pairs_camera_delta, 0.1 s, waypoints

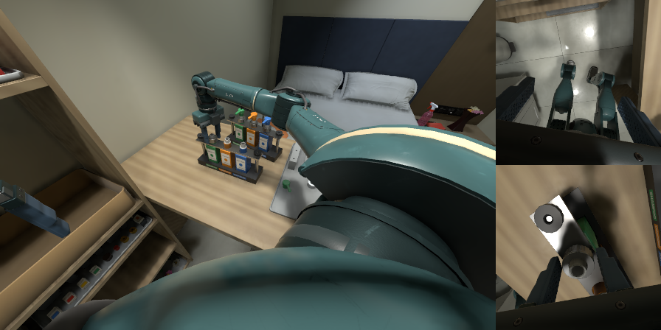R -145 -112 676, -1 73 68, 69 -49 53, 47. L -295 113 190, 0 71 71, 71 -50 50, 110. Base. Head -45 45. Camera 545, 0 -71 -71

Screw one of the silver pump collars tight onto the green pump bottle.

R: position x=-1 y=+0 z=+1 rotation rx=+0.0 ry=-7.9 rz=-7.4 | L: position x=+0 y=+0 z=+0 | base forward=+0 left=+0 turn_left=+0.0 | head pan=+0.1 tilt=+0.0
